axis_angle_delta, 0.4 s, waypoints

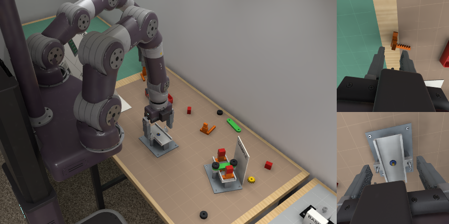R 340 -84 71, 0 0 -100, -100 1 0, 94. L 558 348 83, -1 1 -100, -29 -96 0, 34. Base. Camera -235 -892 1001, 47 60 -65, 80 -60 1

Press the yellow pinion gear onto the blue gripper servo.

right position: 2.0 -4.0 7.0; rotation: 0.00 0.01 -1.00 10.3; gripper: 5.8
left position: 0.0 0.0 0.0; rotation: 0.23 -0.21 -0.95 0.2
base: -0.1 -0.1 0.0
